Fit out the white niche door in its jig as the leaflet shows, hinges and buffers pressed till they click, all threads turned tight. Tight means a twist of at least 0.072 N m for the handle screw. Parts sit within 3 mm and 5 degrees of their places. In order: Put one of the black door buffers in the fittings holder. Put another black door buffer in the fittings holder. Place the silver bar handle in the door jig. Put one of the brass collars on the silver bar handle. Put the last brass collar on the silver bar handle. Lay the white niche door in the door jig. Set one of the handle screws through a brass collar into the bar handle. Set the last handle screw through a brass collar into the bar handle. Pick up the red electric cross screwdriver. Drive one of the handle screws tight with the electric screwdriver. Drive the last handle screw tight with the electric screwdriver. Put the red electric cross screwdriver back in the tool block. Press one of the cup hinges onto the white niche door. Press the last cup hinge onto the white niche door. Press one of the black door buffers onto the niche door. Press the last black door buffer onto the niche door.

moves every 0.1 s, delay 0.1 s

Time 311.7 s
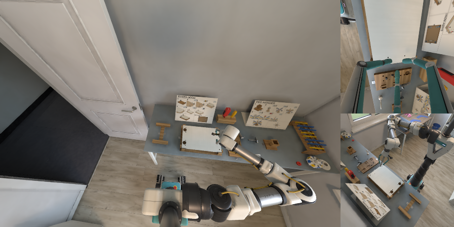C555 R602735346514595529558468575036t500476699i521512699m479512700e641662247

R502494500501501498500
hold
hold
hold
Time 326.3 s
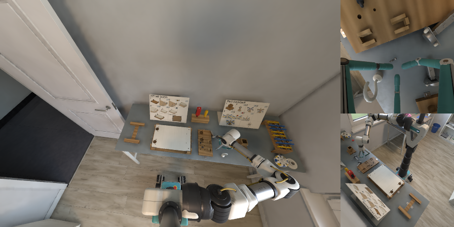C555 R618779338500600499584501554023t500483668i516509667m484509668e639673255

Rt500501500i499500500
Rt500501500i499499500m502499500
Rt500501500m502499500
R496501500t500500501i500500501m501500501
R491507503501500499500
R487515505
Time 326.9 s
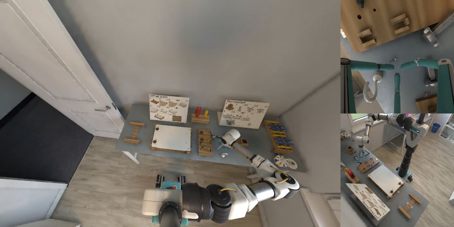C555 R617780338500600499584500554019t500484668i514508668m486508667e638673255

R486521505
R488522504
R492518502501499500500
R496511500
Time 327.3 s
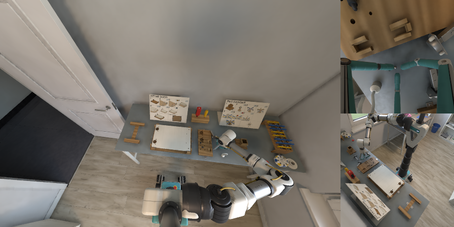C555 R614787340500600500584500555019t500484668i514508668m486508668e637677259

R499505499
R499501499
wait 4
Rt500499500
hold
R498500499
hold
hold
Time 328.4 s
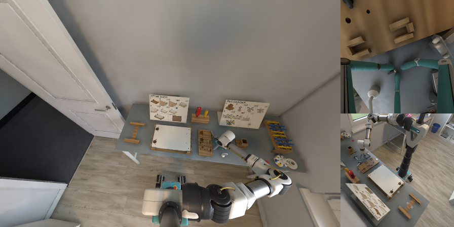C555 R614789340500600501583499555019t500484667i514508668m486508668e637678259

Rt500499500
R499499499
Rt500504501i495497500m504497500
hold
Rt500504501i495497500m504497500
Rt500505500i495497500m504498500
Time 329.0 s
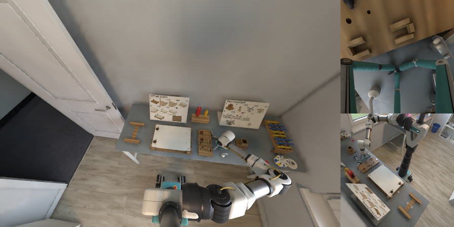C555 R614789340500600501583500555011t500488668i510506668m490506668e637678259

Rt500505500i495497500m505497500
Rt500499500i495497500m500500499
Rt500501499i499499499m501498498
Rt500502499i499500499m502497498
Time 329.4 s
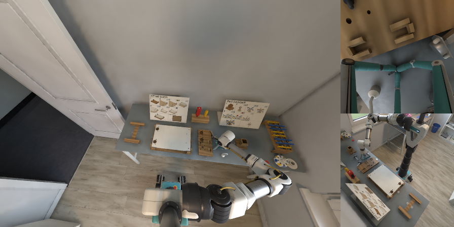C555 R614789340500600501583499555004t500489667i504502668m491506668e637678259

Ri500500499m502498499
hold
Rm502498499
hold
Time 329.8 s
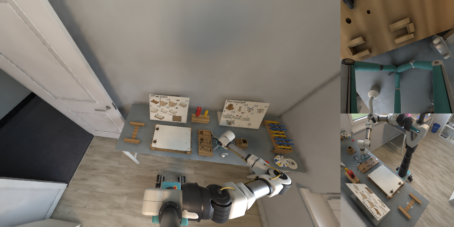C555 R614789340500600501583499555003t500490667i504502667m492506668e637678259

hold
R499491500
R498483500500499501500
R491475503501496503500
R483472505502492506500
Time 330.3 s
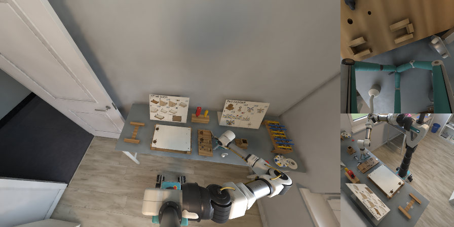C555 R613786340500600501583500556003t500491668i504502667m492506668e637677258

R471474510504486511500
R461479514505480515500
R451483518507475519500
R443484521509471522500
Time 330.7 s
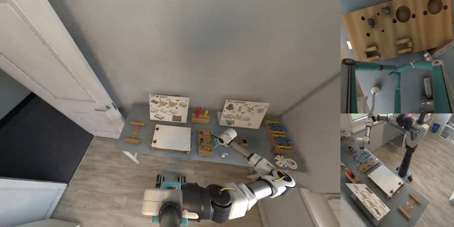C555 R603778344487599504572507569003t500491668i504502667m492506668e637675259

R438483523511470523500
R436483524514470523500
R435483524517470524500
R435484523519471524500e491513519
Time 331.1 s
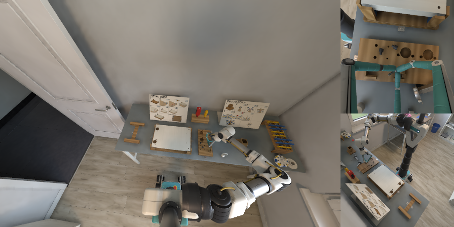C555 R581773352460591507542511590003t500491668i504502667m492506668e635679264

R435484523521472524500
R435484524523473523500
R435484524525475522500
R436485523526478522500
